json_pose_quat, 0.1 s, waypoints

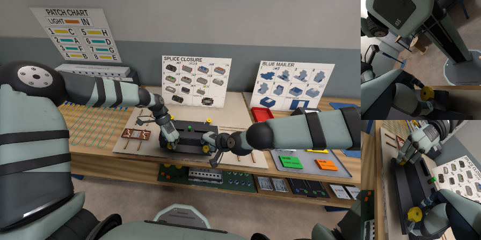R 398 -79 100, 0 0 -100, 82 57 0, 21, tips 12 16 104, 12 63 106, 6 37 59, -9 35 52. L 399 80 101, 1 -1 -100, 71 71 0, 21, tips 13 -16 105, 13 -63 106, 5 -36 60, -8 -34 53. Base. Head 6 49. Camera 132 8 583, 65 7 -75, 10 -99 0
{"right": {"position": [0.398, -0.079, 0.100], "rotation": [0.003, -0.463, -0.886, -0.001], "gripper": 0.021, "thumb": [0.012, 0.016, 0.104], "index": [0.012, 0.063, 0.106], "middle": [0.006, 0.037, 0.059], "ring": [-0.009, 0.035, 0.052]}, "left": {"position": [0.399, 0.080, 0.101], "rotation": [0.004, 0.383, 0.924, -0.003], "gripper": 0.021, "thumb": [0.013, -0.016, 0.105], "index": [0.013, -0.063, 0.106], "middle": [0.005, -0.036, 0.060], "ring": [-0.008, -0.034, 0.053]}, "base": [0.000, 0.000, 0.000], "head": [0.103, 0.851]}

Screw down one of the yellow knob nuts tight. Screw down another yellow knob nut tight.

{"right": {"position": [0.398, -0.080, 0.099], "rotation": [0.003, -0.268, -0.963, 0.000], "middle": [0.006, 0.037, 0.061], "ring": [-0.009, 0.034, 0.054]}, "left": {"position": [0.399, 0.081, 0.101], "rotation": [0.001, 0.178, 0.984, 0.001], "middle": [0.005, -0.036, 0.062], "ring": [-0.008, -0.034, 0.056]}, "head": [0.106, 0.851]}
